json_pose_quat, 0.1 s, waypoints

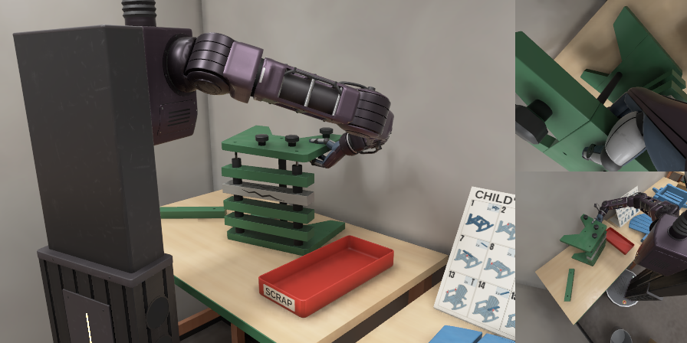R 518 -167 1018, 9 98 18, 7 17 -98, 16, tips 13 15 104, 18 44 106, 3 44 107, -11 44 102, -23 43 92. Base. Camera -628 -670 1290, 83 50 -26, 51 -86 -4
{"arm": {"position": [0.518, -0.167, 1.018], "rotation": [0.766, -0.640, 0.011, -0.057], "gripper": 0.016, "thumb": [0.013, 0.015, 0.104], "index": [0.018, 0.044, 0.106], "middle": [0.003, 0.044, 0.107], "ring": [-0.011, 0.044, 0.102], "little": [-0.023, 0.043, 0.092]}, "base": [0.000, 0.000, 0.000]}

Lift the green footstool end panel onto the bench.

{"arm": {"position": [0.518, -0.167, 1.029], "rotation": [0.779, -0.625, 0.011, -0.051], "gripper": 0.002, "thumb": [0.016, 0.053, 0.089], "index": [0.014, 0.013, 0.087], "middle": [0.005, 0.023, 0.093], "ring": [-0.009, 0.037, 0.098], "little": [-0.022, 0.041, 0.091]}}
